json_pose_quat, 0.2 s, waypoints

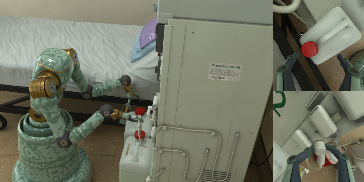R 554 -102 505, 94 15 -32, 34 -56 76, 13, tips 0 -10 94, 0 14 96. L 474 257 354, 35 3 -94, -55 -80 -23, 72, tips 0 42 96, 0 -41 97. Camera 701 -1324 1441, -12 84 -53, 99 15 3
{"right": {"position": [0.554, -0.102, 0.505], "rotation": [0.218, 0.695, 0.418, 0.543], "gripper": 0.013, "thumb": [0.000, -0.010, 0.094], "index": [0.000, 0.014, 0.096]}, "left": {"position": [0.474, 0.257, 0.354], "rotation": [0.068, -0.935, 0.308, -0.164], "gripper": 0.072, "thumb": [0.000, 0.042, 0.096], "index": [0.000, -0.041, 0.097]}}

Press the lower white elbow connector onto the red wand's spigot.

{"right": {"position": [0.547, -0.073, 0.490], "rotation": [0.173, 0.706, 0.525, 0.443], "gripper": 0.000, "thumb": [0.000, 0.021, 0.068], "index": [0.000, -0.027, 0.047]}, "left": {"rotation": [0.067, -0.934, 0.313, -0.161]}}
